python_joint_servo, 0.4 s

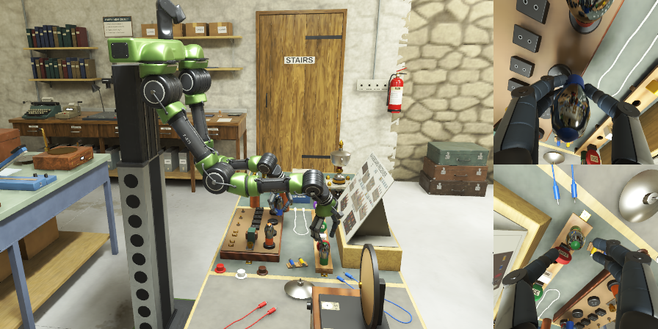R joints 7 28 70 30 -70 130, 684 -241 138, 0 0 -100, -76 -65 0, 50, tips 0 -34 145, 12 33 146, -12 33 147. L joints -25 3 99 -27 -75 -134, 499 71 103, -4 -1 -100, 94 34 -4, 22, tips 0 19 143, 12 -20 146, -12 -21 146. Torso joints 729. Base. Camera 576 -1546 801, -13 95 -29, 99 14 -1
right.servo_j([0.118, 0.481, 1.218, 0.524, -1.224, 2.261])
right.gripper.move(0.050)
right.move_thumb(0.000, -0.034, 0.145)
right.move_index(0.012, 0.033, 0.146)
right.move_middle(-0.012, 0.033, 0.147)
left.servo_j([-0.444, 0.045, 1.727, -0.470, -1.307, -2.330])
left.gripper.move(0.022)
left.move_thumb(0.000, 0.019, 0.143)
left.move_index(0.012, -0.020, 0.146)
left.move_middle(-0.012, -0.021, 0.146)
torso.move(0.729)
base.move(0.000, 0.000, 0.000)

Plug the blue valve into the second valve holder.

right.servo_j([0.118, 0.482, 1.216, 0.524, -1.223, 2.260])
left.servo_j([-0.513, 0.003, 1.760, -0.491, -1.339, -2.266])
left.gripper.move(0.007)
left.move_thumb(0.000, -0.008, 0.131)
left.move_index(0.012, 0.003, 0.137)
left.move_middle(-0.012, 0.004, 0.136)
